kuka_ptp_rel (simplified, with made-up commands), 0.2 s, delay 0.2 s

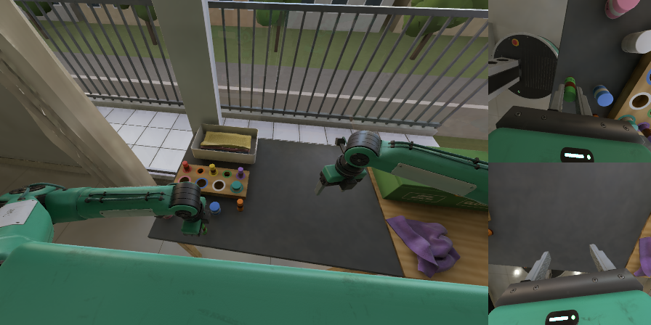R joints 70 60 -85 124 74 -85 51, 456 -261 180, 0 0 -100, 23 -97 0, 80. L joints 44 50 -82 135 50 -91 -7, 324 177 84, -1 0 -100, 100 1 -1, 22. Torso joints 640. Base. Head 5 52. Camera 129 6 722, 61 5 -79, 9 -100 0

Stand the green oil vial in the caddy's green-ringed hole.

R: PTP_REL {A1 0.00, A2 -0.02, A3 0.00, A4 -0.05, A5 0.01, A6 0.00, A7 -0.03}
L: PTP_REL {A1 1.97, A2 -0.63, A3 1.69, A4 -0.52, A5 3.08, A6 -1.31, A7 -0.52}
L: GRIP(13.1)
